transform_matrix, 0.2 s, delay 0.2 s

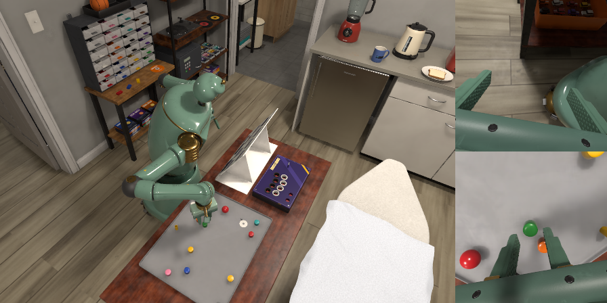R 275 -504 775, 0 0 -100, -87 -50 0, 35. L 209 352 558, 49 -42 -77, -65 -76 0, 110. Base. Camera 403 -1207 1930, -4 71 -71, 100 8 3
right matrix: 0.497 -0.868 -0.004 0.275 -0.868 -0.497 0.000 -0.504 -0.002 0.003 -1.000 0.775; gripper: 0.035
left matrix: 0.581 -0.652 0.487 0.209 -0.503 -0.758 -0.415 0.352 0.640 -0.003 -0.768 0.558; gripper: 0.110
base: 0.000 0.000 0.000

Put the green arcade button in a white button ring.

right matrix: 0.496 -0.868 -0.004 0.276 -0.868 -0.496 0.000 -0.504 -0.002 0.004 -1.000 0.756
